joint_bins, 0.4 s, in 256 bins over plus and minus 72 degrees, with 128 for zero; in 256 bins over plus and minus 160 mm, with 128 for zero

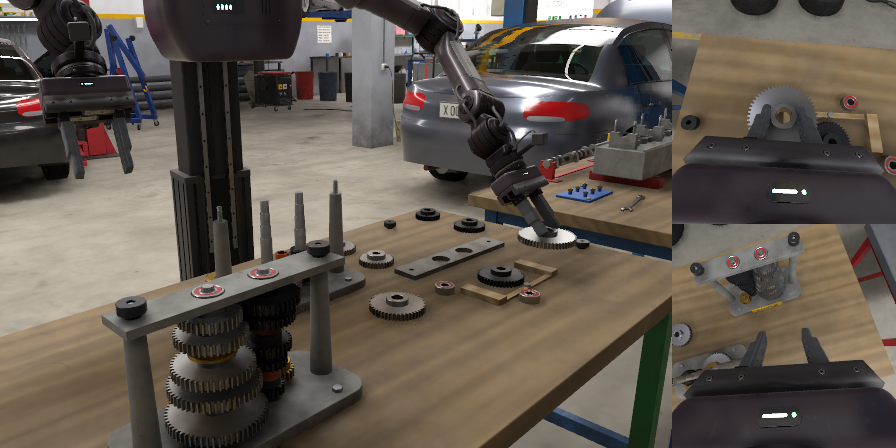R joints 80 94 -93 129 -47 -25 -66, 455 -351 283, 57 0 -82, 0 -100 0, 50. L joints 19 66 -56 89 -8 -28 -93, 541 423 89, 66 13 -74, 19 -98 0, 37. Torso joints 858. Base. Camera 1292 -512 439, -82 50 -29, 53 85 -1

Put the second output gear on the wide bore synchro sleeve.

128 128 128 128 128 128 128 116 126 128 127 157 130 99 133 63 128 128 128 128
